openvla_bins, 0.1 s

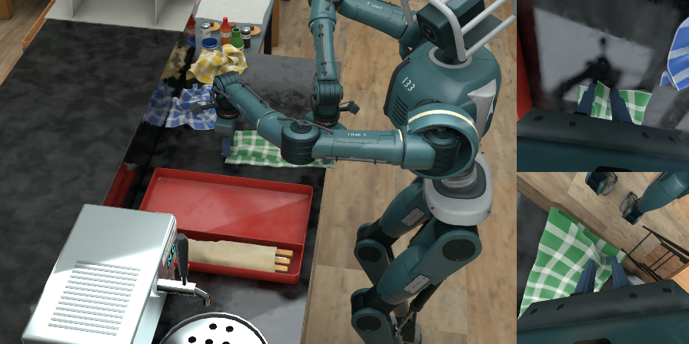R 171 -43 2052, -2 74 67, 67 51 -55, 27. L -82 -65 2072, -2 74 67, 20 -65 73, 28. Base. Camera 1359, 1 -74 -67

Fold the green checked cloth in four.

129 129 127 128 128 128 76 128 129 127 128 128 128 76 128 128 128
